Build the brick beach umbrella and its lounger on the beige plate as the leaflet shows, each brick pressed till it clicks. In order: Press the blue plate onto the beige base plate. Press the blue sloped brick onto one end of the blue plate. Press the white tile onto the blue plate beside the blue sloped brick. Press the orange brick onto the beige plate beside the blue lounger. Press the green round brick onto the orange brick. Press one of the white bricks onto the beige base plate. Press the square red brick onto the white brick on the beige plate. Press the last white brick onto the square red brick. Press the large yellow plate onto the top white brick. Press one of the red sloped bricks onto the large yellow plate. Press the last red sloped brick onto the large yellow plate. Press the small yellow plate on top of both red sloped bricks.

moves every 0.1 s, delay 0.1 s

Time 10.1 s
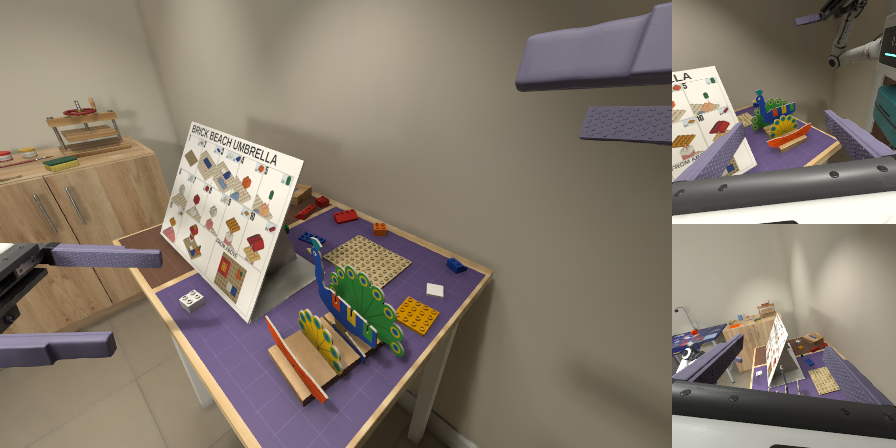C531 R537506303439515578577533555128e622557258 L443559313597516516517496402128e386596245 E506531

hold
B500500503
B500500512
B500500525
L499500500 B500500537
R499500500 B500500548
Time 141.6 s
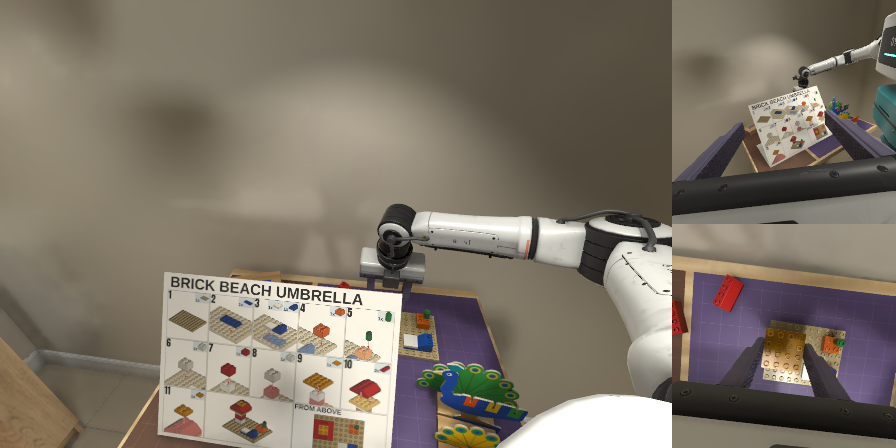C532 R530635378504598521598500482063e591556325 L400559252560516578580496440128e406595163 E463532

R500501497
R503502498
R503504500499500500500
R501507500
R501509500499500499500
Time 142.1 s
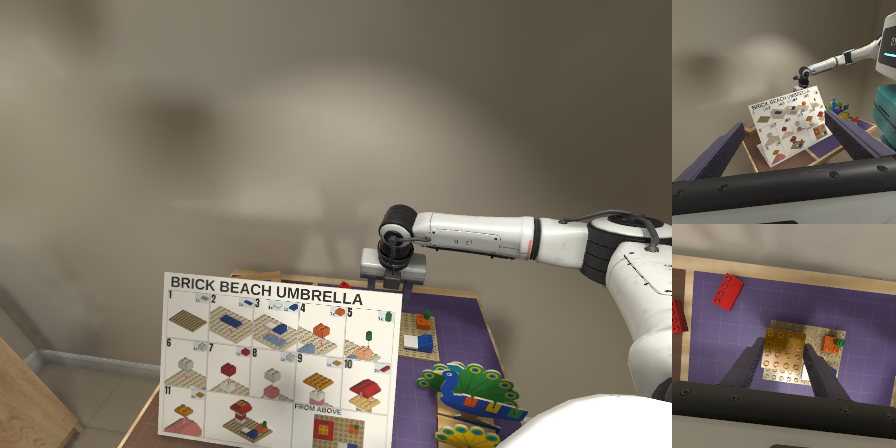C532 R530635377503598521598500482063e591555325 L400559252560516578580496440128e406595163 E463532

R502511500
hold
hold
R501505500
R501501501500500500500e500496501
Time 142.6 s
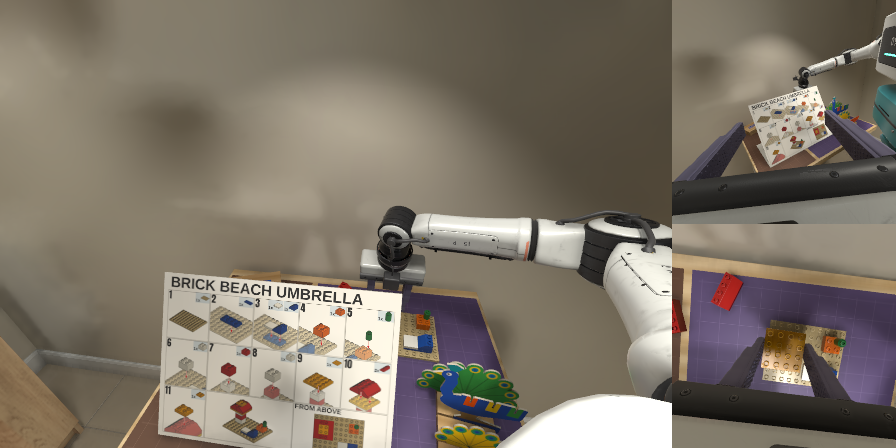C532 R530636378504598521598500482063e591556325 L400559252560516578580496440128e406595163 E463532

R500500501
hold
hold
R500500500500500500518
hold
hold
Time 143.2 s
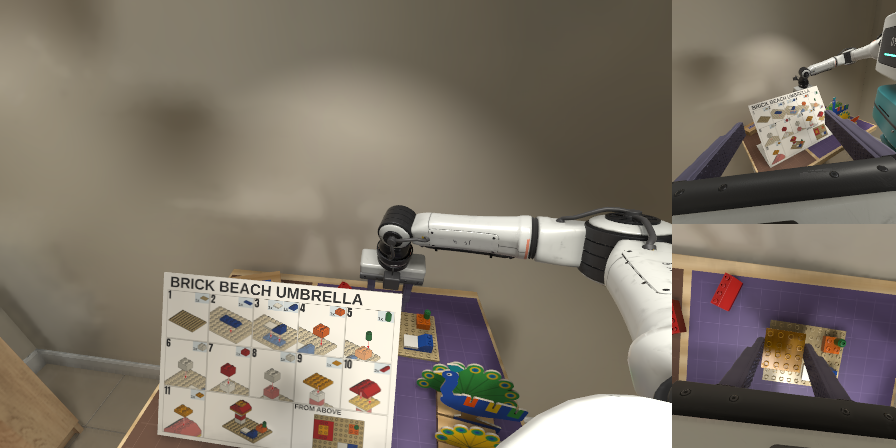C532 R530636377504598521598500482063e591555325 L400559252560516578580496440128e406595163 E463532

hold
R500499500
R500492500500499500500
R499484501501497500500
R495481505502491500500
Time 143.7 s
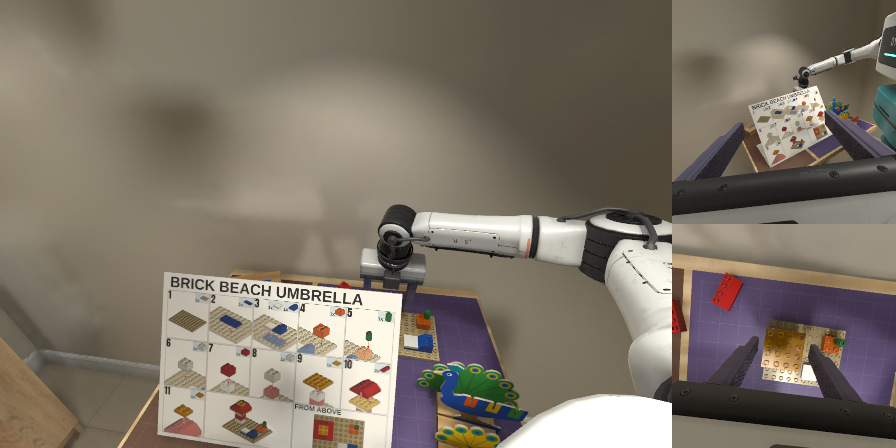C532 R530635377504598521599500483081e591554325 L400559252560516578580496440128e406595163 E463532

R490482510502484500500
R484489515503478500500
R480498519504474500500
R479503521504473501500
R479505521504473501500
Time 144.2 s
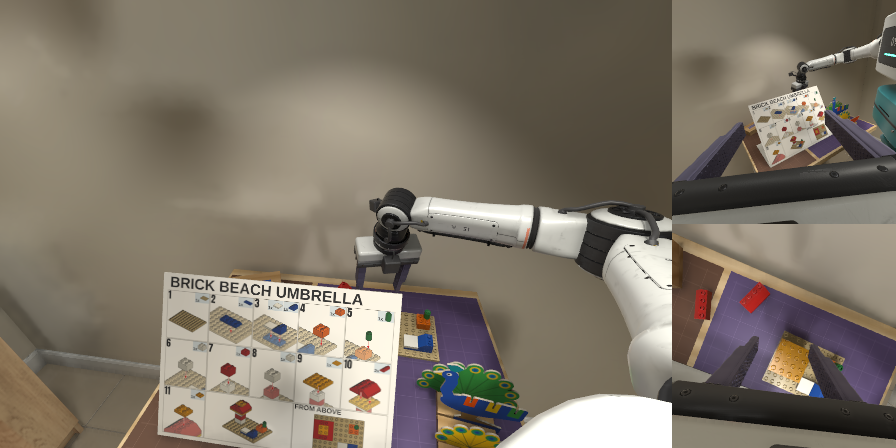C532 R524628384496597526599500515081e589554326 L400559252560516578580496440128e406595163 E463532

R478505521504473502500
R477505522504473502500
R478505522504473502500
R478507521503473503500
R479511520503475503500
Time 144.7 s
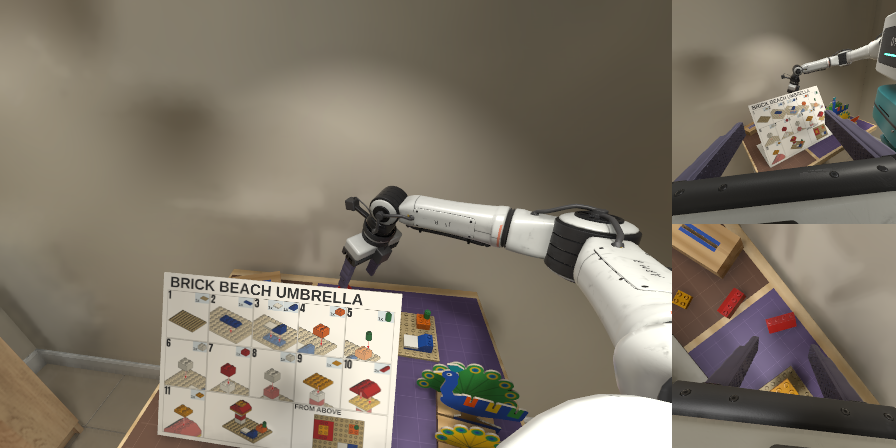C532 R512631395480595526578500562081e582557329 L400559252560516578580496440128e406595163 E463532

R482516518503477503500
R488523512502483502500
R494526506502490501500
R498520502
R500512501
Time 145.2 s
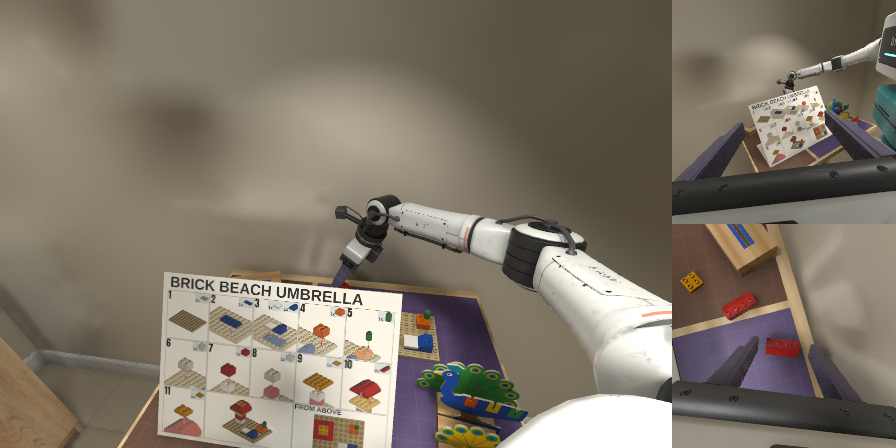C532 R504641403467593519551501586081e570563332 L400559252560516578580496440128e406595163 E463532

R500505500500500500500
hold
R500500500
hold
R500501500
R500506500
R500511500
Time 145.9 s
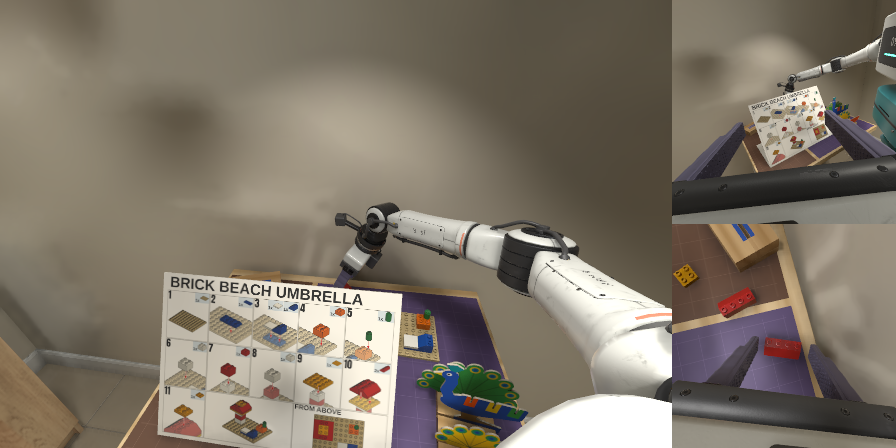C532 R504644403467592519551500586081e569565332 L400559252560516578580496440128e406595163 E463532

R500513500
R499512500
R499510499
R500507500
hold
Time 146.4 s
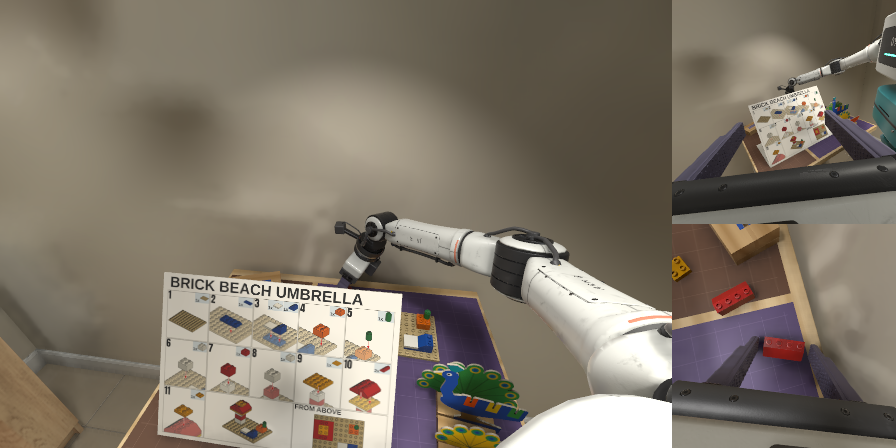C532 R503650403467592519551500586081e567567331 L400559252560516578580496440128e406595163 E463532

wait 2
R500500500500500500460
R500500500500500500460
R500500500500500500460
hold
R500500500500500500460
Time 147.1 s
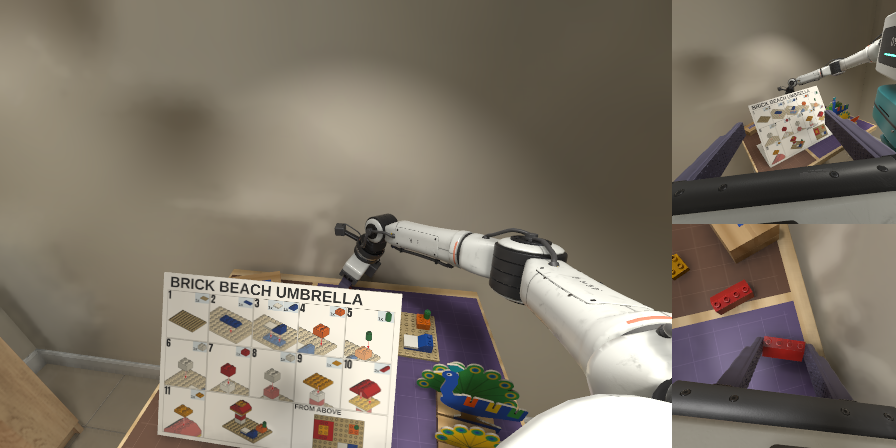C532 R503651403467592519551500586063e567568331 L400559252560516578580496440128e406595163 E463532

R500500500500500500490
R500495500500500500490
R500487500500500500490
R502477499
R504468496500498500500
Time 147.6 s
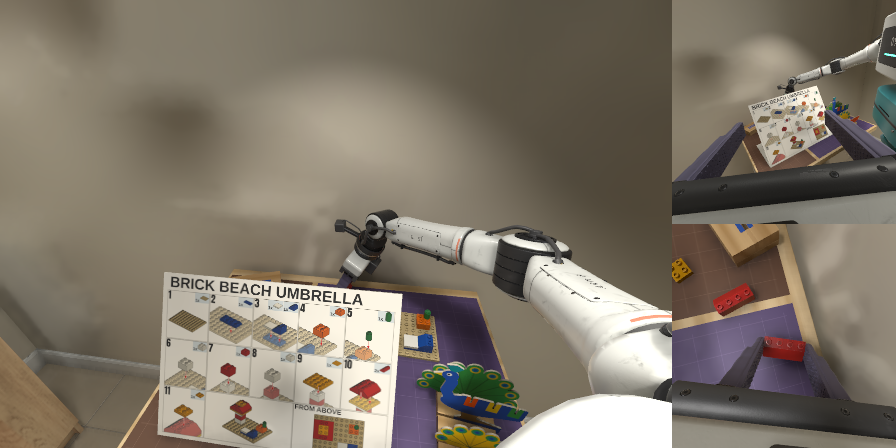C532 R503647403467592519551500586062e568566331 L400559252560516578580496440128e406595163 E463532

R511462490500495500500
R521462480500492500500
R530468472499490500500
R535475467499489500500
R537480465499488500500
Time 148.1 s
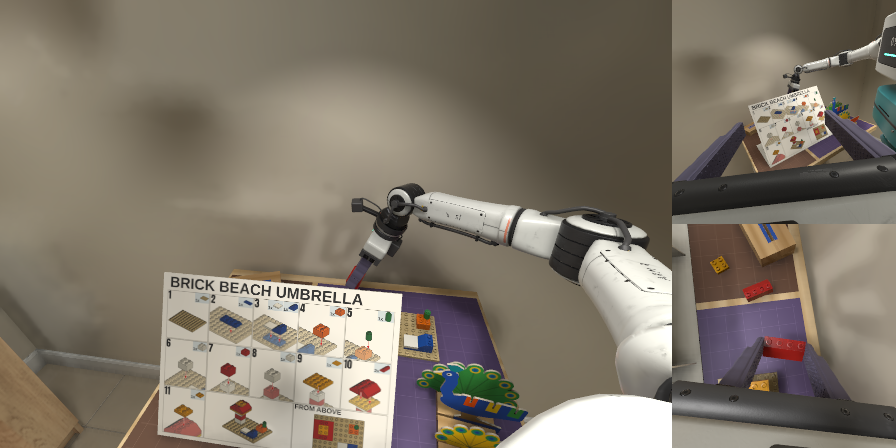C532 R514628394465592516540499592062e584557328 L400559252560516578580496440128e406595163 E463532

R538481465499488500500
R536489468499488500500
R530501472499490500500
R520512481499493500500
R509517492
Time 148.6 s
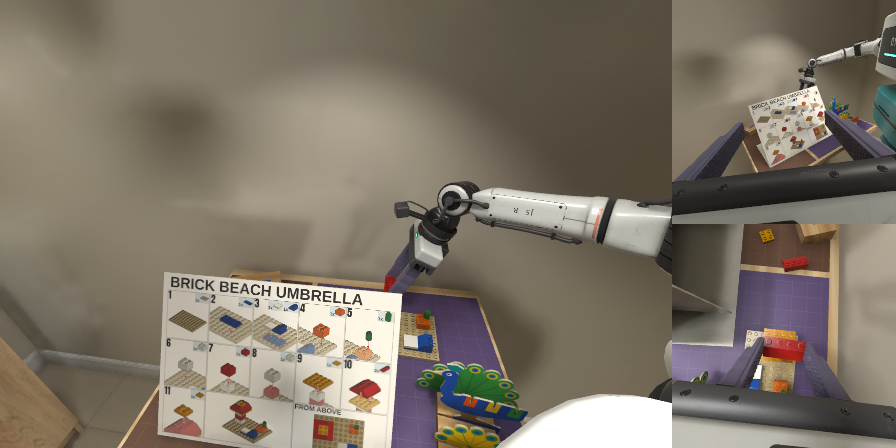C532 R532623377463592509521499598062e604546316 L400559252560516578580496440128e406595163 E463532

R502516498499499500500
R500510500
R500505500
hold
hold
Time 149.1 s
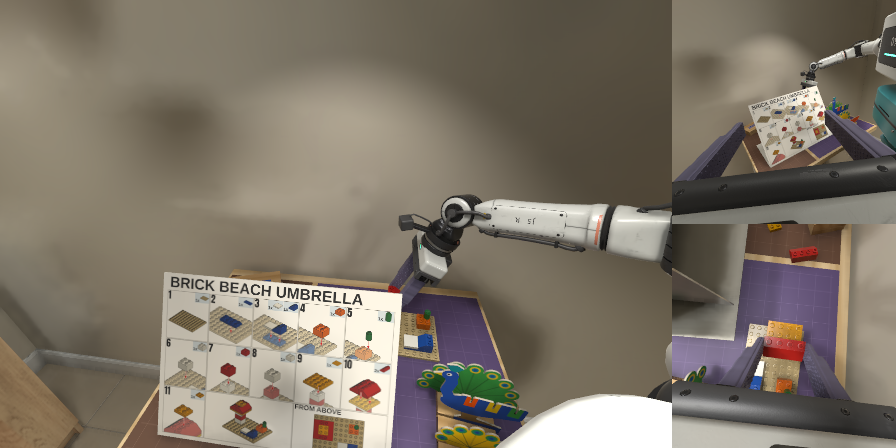C532 R533629376463592507519500598062e605546315 L400559252560516578580496440128e406595163 E463532

hold
R500504500
R499508500
R499509500
R500507500
R499504500
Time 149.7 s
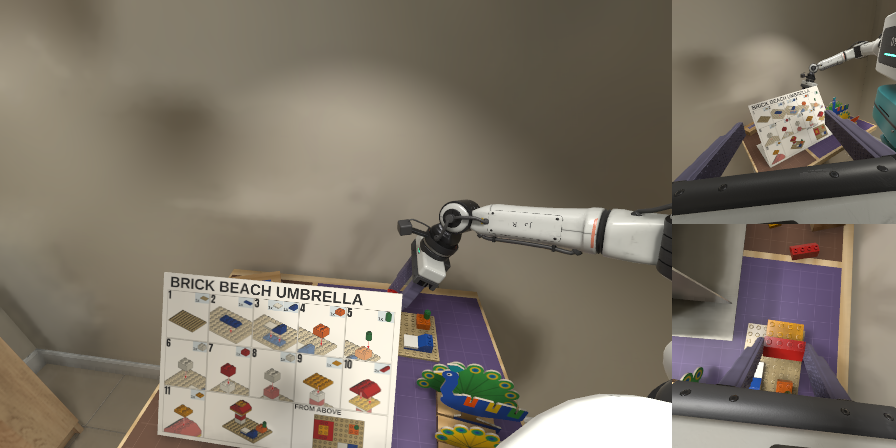C532 R533632376463592507519500598062e604547316 L400559252560516578580496440128e406595163 E463532

R498501500
R499502499
R501502498
R502502499
R502502502
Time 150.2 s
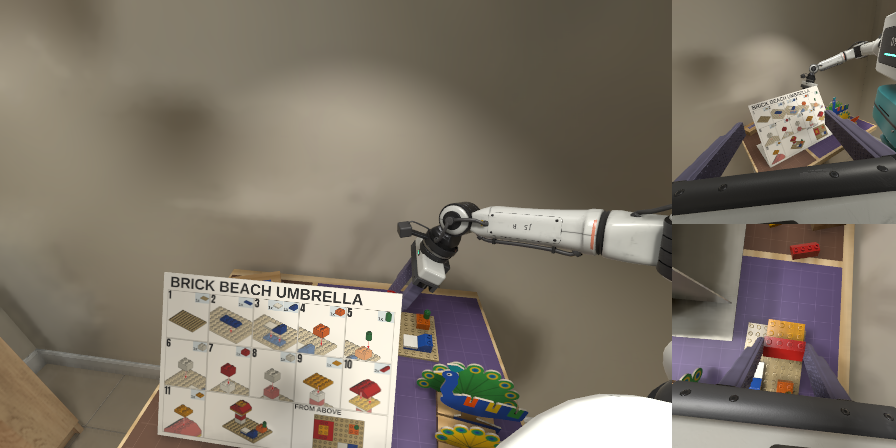C532 R533632375462592507519500598062e604547316 L400559252560516578580496440128e406595163 E463532

R501505501
R500508499
R499511497499500499500
R499514497
R499517496
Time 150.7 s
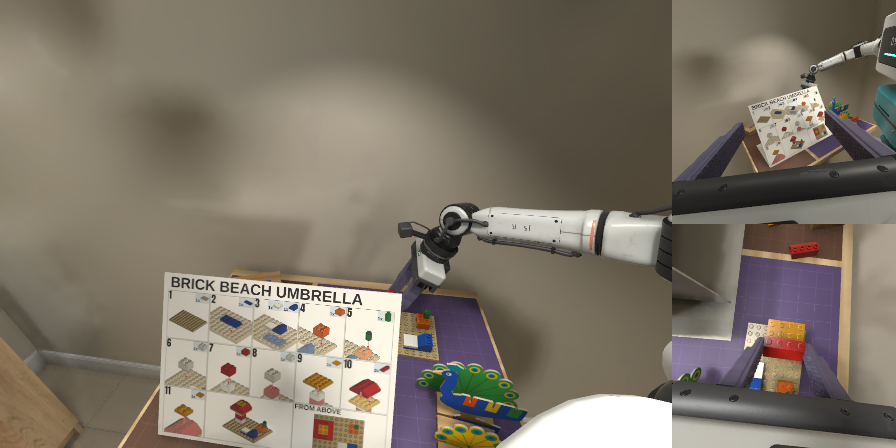C532 R533633376462592508519500598062e604548316 L400559252560516579580496440128e406595164 E463532

R499518496498499499500
R499517496498499498500
R499516496
R500509497499500499500
R500502498
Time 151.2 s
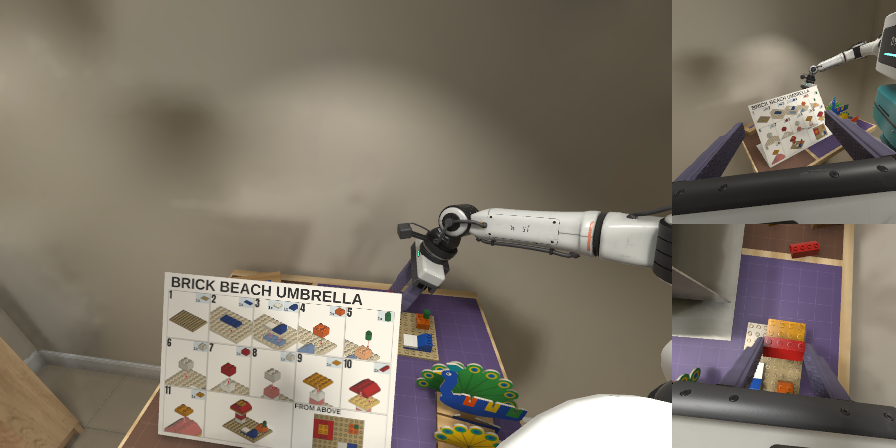C532 R533634376462592508519500598063e604548317 L400559253560516579580496440128e406595164 E463532

R500500499
hold
R499500500500500500500
hold
hold
R500500500500500500518
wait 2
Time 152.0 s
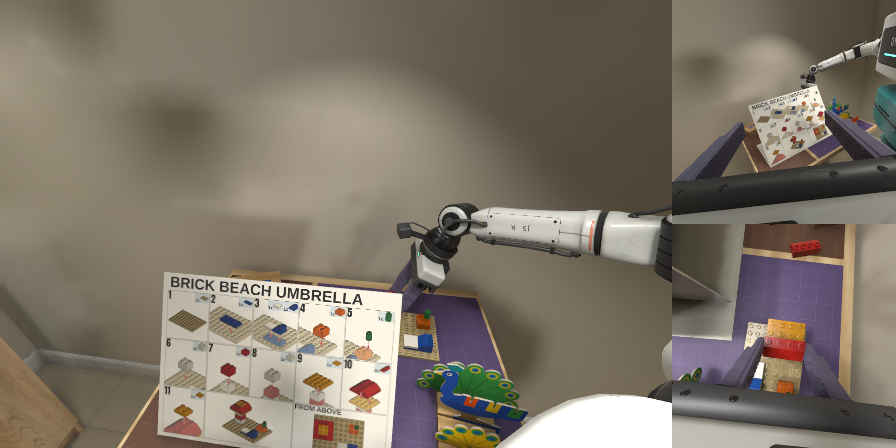C532 R533633375463593507519500598062e604548316 L400559252560516578580496440128e405595163 E463532

hold
hold
hold
R500499500
R500492500
R498485501
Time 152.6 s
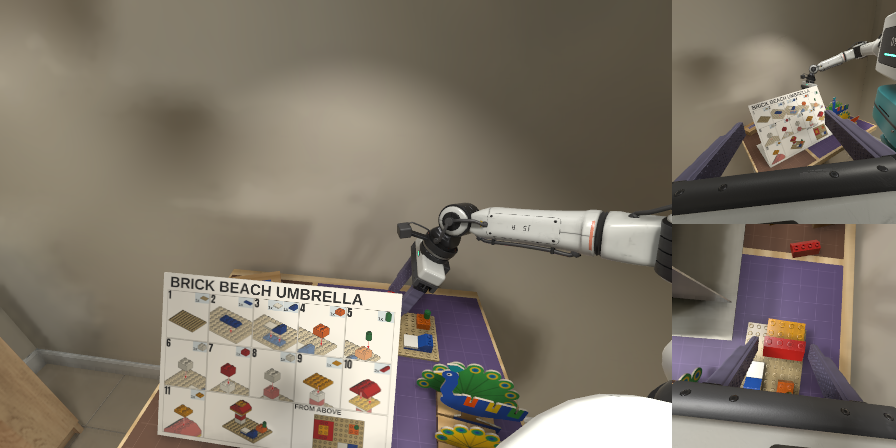C532 R533633375463593507519500598080e604548316 L400559252560516578580496440128e406595163 E463532

R488482503500498500500
R476485506499497500500
R466495513499497500500e475512520
R463506518500497499500e467516523
R469512519501497499500
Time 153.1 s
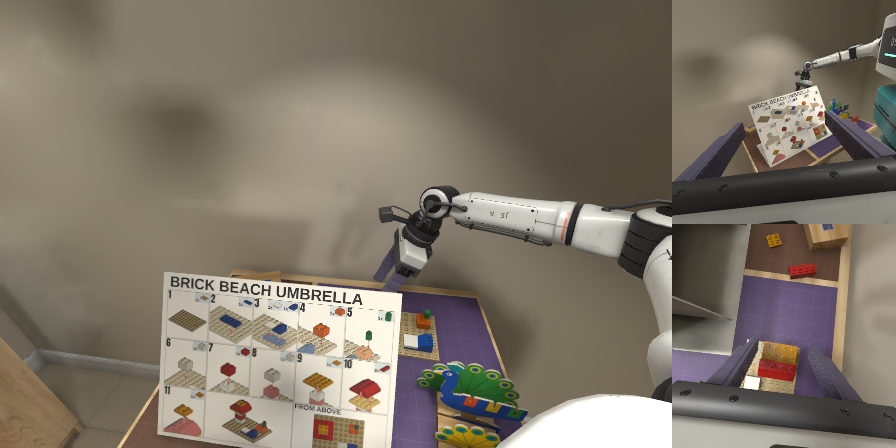C532 R522627380463593505515501599080e599550320 L400559252560516578580496440128e405595163 E463532

R478516514
R487512509501499500500
R493507504
R498503502
hold
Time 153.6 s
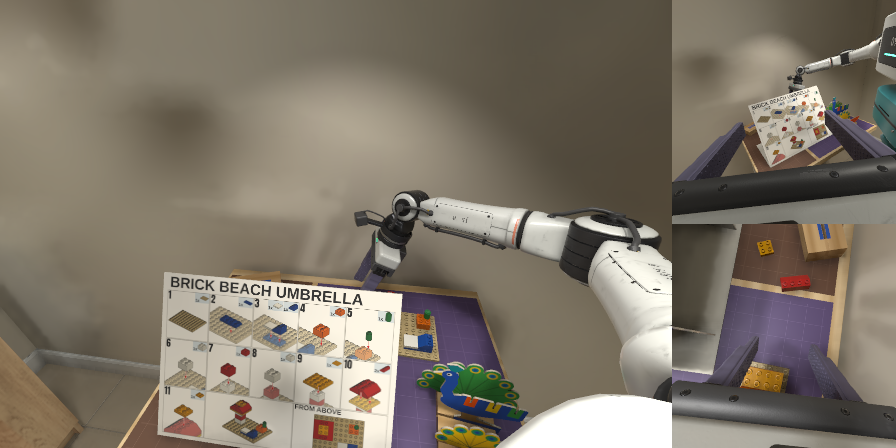C532 R513633385463593504512500599080e587557327 L400559252560516578580496440128e406595163 E463532

hold
hold
B500500505
B500500518
R499500500 B500500536
R498500499 L499500499 B500500551
